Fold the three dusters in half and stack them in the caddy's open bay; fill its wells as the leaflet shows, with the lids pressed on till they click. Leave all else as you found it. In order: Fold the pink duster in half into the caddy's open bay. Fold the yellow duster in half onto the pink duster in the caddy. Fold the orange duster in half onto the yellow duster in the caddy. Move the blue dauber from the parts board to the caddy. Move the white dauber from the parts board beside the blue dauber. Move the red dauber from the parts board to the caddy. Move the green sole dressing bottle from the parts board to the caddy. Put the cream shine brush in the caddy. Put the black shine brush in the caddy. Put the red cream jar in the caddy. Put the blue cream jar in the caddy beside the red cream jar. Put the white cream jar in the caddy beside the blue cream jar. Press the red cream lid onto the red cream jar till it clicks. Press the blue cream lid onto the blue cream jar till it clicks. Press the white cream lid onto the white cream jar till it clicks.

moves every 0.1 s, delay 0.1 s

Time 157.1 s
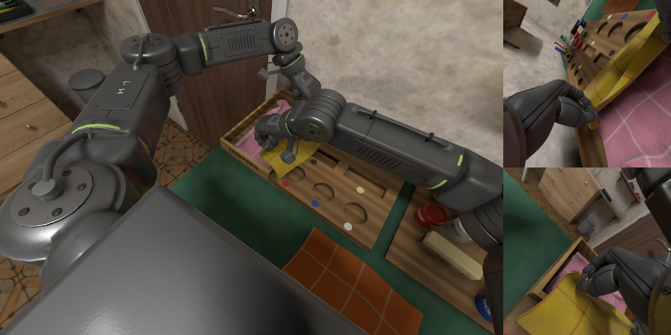C557 R513604335501599512425493565000t516531605i518542601m504538598r490550602l476552592e589564269 L542604368511599513424500566000t518466604i519454604m504459601r489450602l477445592e457555344 E534557

R487511509502500502500 L487512509
R487510510502500502500e487505506 L486510510
R486509510502500502500 L486508511
R485507511503500502500 L485507511
R485506511503500503500 L485506511
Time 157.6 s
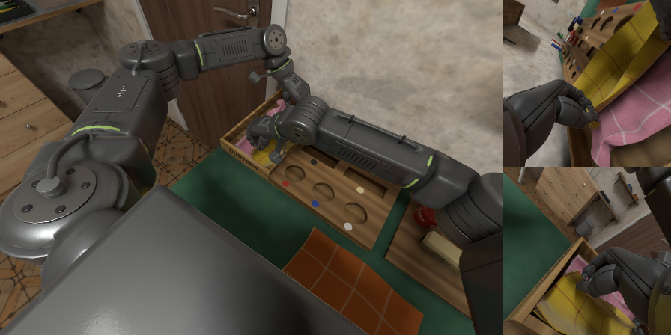C557 R508609339499599515425489565000t516531605i518542601m504538598r490550602l476552592e584566272 L537608373511599513424500566000t518466604i519454604m504459601r489450602l477445592e455558343 E534557

R485504511503500503500 L484504511
R485502511503500503500 L484502512
R487500509503500503500 L487500510
R490499507 L490499507
hold
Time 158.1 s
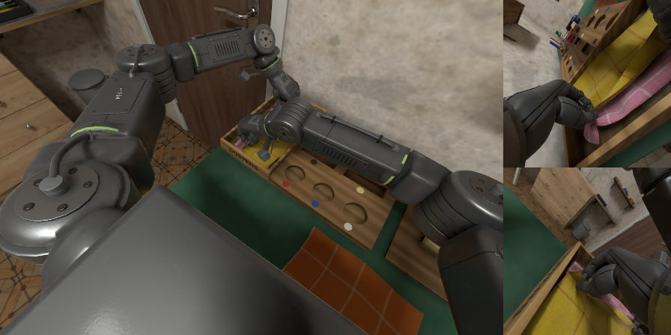C557 R501610345495598518425484564000t516531605i518542601m504538598r490550602l476552592e578569274 L531610379511599513424500565000t518466604i519454604m504459601r489450602l477445592e454559343 E534557

hold
R500499499 L499499499
hold
hold
Rt499488499i499507503m499512507
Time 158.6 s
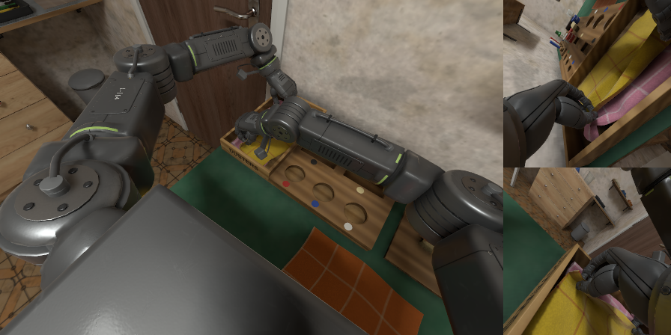C557 R500610346494598519425483564000t516531605i518542601m504538598r490550602l476552592e578569274 L529610379511599513424500566000t518466604i519454604m504459601r489450602l477445592e453558343 E534557

hold
Rt499489500
Ri500504502
hold
hold
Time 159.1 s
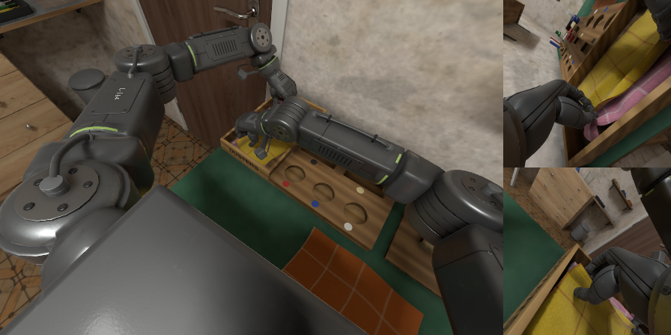C557 R500610346494598519425483564018t515519605i517549605m503550605r490550602l476552592e578569274 L529610379511599513424500565000t518466604i519454604m504459601r489450602l477445592e453558343 E534557

hold
hold
hold
Lt498506501i499489502m500488504r500490500l500493500
Li499489501m500488503
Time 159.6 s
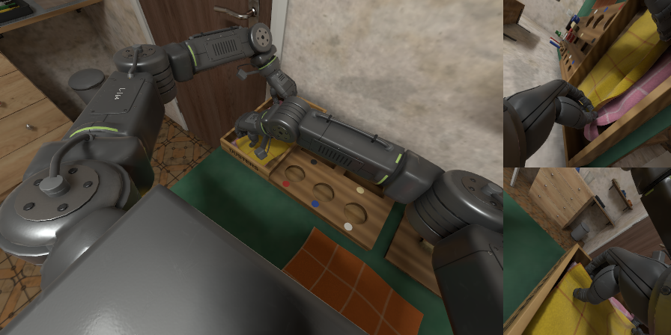C557 R500610346494598519425483564019t515518605i518550605m503550605r490550602l476552592e578569274 L529610379511599513424500566000t518466604i519454604m504459601r489449602l477445592e453558343 E534557

Li499489501m500488503
Li500493500m500489501
hold
Lm500494501
hold
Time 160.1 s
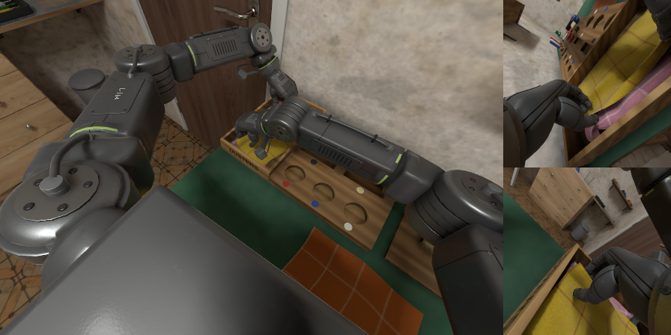C557 R500610346494598519425483564019t515518605i518550605m503550605r490550602l476552592e578569274 L529610379511599513424500566017t516471605i518441605m504441605r489440602l477438592e453558343 E534557

hold
hold
R499496499 L500496500501500499500
R498493500 L499493501
R496488502 L497488502
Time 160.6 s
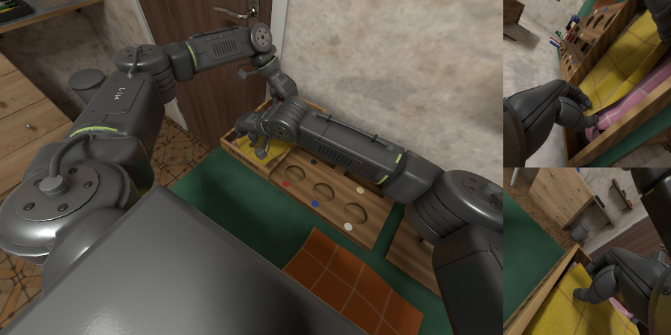C557 R500610346494598519425483564019t515518605i518550605m503550605r490550602l476552592e577568274 L529610380512598513424500566019t516472605i518441605m504440605r489440602l477438592e453558343 E534557

R495485503501500501500 L495485502501499499500e496492500
R494483504 L494483503
R494483503 L493483502501500499500
R495483502 L494483501
R497482500 L495482499
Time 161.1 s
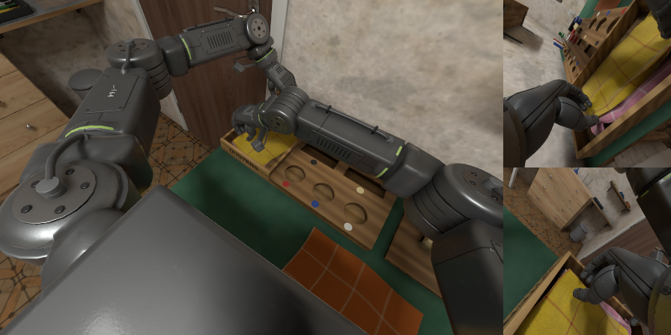C557 R498604348493598520425482564019t515518605i518550605m503550605r490550602l476552592e575566276 L527604381513598514424500565019t516472605i518441605m504440605r489440602l477438592e451555343 E534557

R499482498 L497481496
R501482495 L499482493
R502482493e505486501 L501482492
R503482492e505482502 L502482491
R503482492e506481501 L502482492
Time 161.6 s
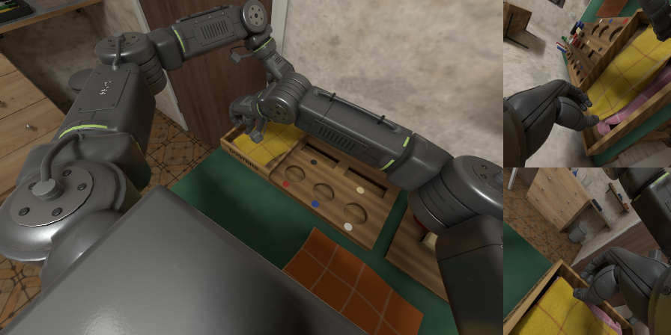C557 R498597347493598520425482564019t515518605i518550605m503550605r490550602l476552592e577561276 L526597380513598515424500565019t516472605i518441605m504440605r489440602l477438592e449553343 E534557

R503483493e506483500 L502483491
R502486494e504487500 L502485493
R502489495 L502488494
L501493496
R501496497
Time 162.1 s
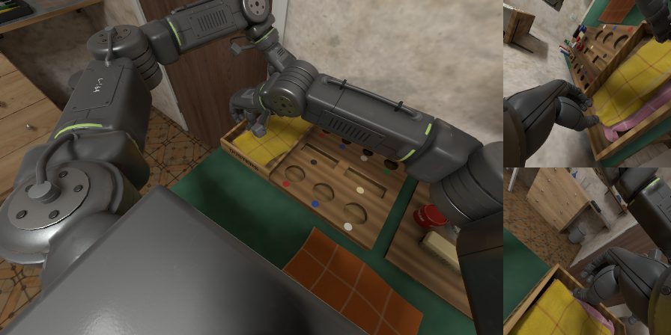C557 R499591345493598520425482564019t515518605i518550605m503550605r490550602l476552592e579555276 L527591377513598515424500565019t516472605i518441605m504440605r489440602l477438592e448551343 E534557

hold
hold
hold
B499500500
B494500500
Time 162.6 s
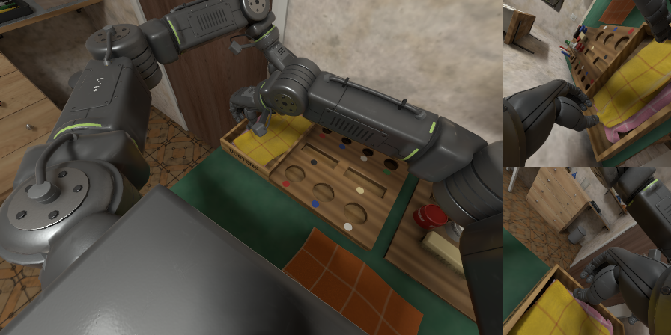C557 R499590344493598520425482564019t515518605i518550605m503550605r490550602l476552592e579555276 L527590377513598514424500565019t516472605i518441605m504440605r489440602l477438592e448550343 E534557

B484499500
B472498500
B460496500
B450496500
B442495500
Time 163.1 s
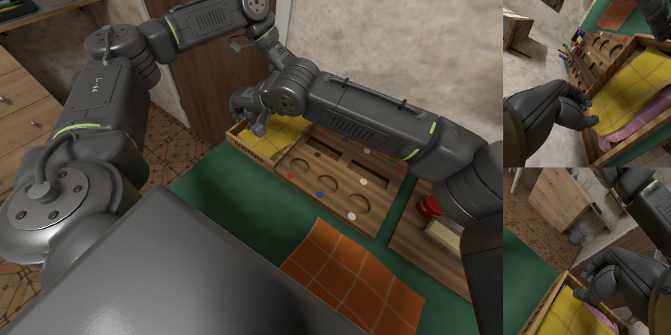C557 R498590344493598520425482564019t515518605i518550605m503550605r490550602l476552592e577555273 L527591376513598514424500565019t516472605i518441605m504440605r489440602l477438592e445550339 E534557

B437495500
B433494501
B431495501
B431495500
B433495500
